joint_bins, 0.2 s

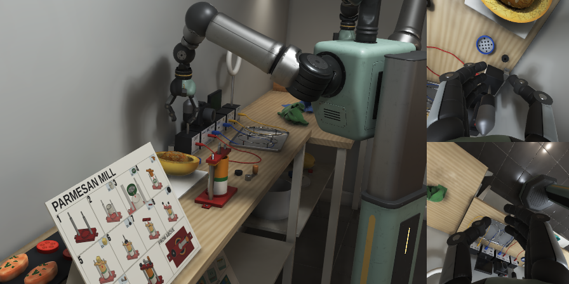R joints -11 137 5 97 -71 44 -42, 456 -499 321, 1 0 -100, -90 44 0, 24, tips 0 -22 144, 23 20 146, 0 20 146, -23 19 146. L joints 118 29 -127 84 -66 26 12, 620 223 165, 4 -4 -100, 67 74 0, 40, tips 0 30 145, 23 -28 146, 0 -28 147, -23 -28 147. Torso joints 752. Base. Camera -869 1487 697, 69 -66 -30, -68 -73 5

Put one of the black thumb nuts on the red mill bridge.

129 127 128 128 128 128 128 48 128 128 128 128 128 128 128 128 128 128 128 128 110 129 131 112 133 119 128 81 128 128 128 128 128 128 128 128 128 128 128 128 129 128 128 128
